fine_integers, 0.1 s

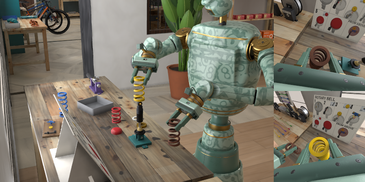R 593 -57 306, 74 31 -60, 39 -92 1, 50. L 599 156 167, 78 -18 -60, -23 -97 -1, 51. Base. Camera 1531 946 745, -64 -69 -33, -73 68 -1
59312,-5696,30622,-26113,-5414,-13027,5039,59906,15630,16655,27099,-3160,13521,5054,0,0,0

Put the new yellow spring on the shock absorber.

59241,-5680,30171,-26196,-5450,-12935,4042,59843,15643,16739,27091,-3158,13540,4058,0,1,0
